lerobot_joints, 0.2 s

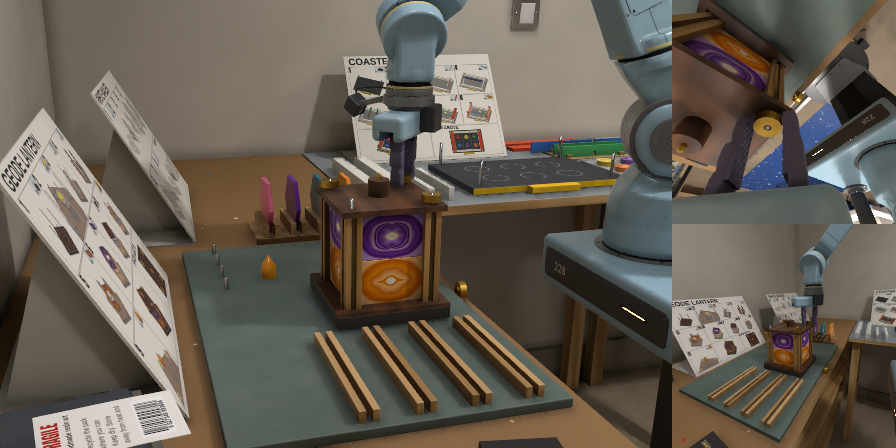R joints 28 18 26 124 -25 47 -144, 446 -42 179, 0 0 -100, -66 -75 0, 31. Torso joints 529. Base. Camera 806 905 406, -25 -92 -29, -97 26 0
{"j1.pos": 27.5, "j2.pos": 18.2, "j3.pos": 25.7, "j4.pos": 124.0, "j5.pos": -24.6, "j6.pos": 46.7, "j7.pos": -143.9, "grip.pos": 42, "t1.pos": 528.9, "forward.pos": 0.0, "left.pos": 0.0, "turn_left.pos": 0.0}

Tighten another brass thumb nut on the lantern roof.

{"j1.pos": 29.0, "j2.pos": 18.8, "j3.pos": 27.8, "j4.pos": 123.4, "j5.pos": -26.0, "j6.pos": 47.2, "j7.pos": -152.3, "grip.pos": 42, "t1.pos": 528.9, "forward.pos": 0.0, "left.pos": 0.1, "turn_left.pos": 0.0}
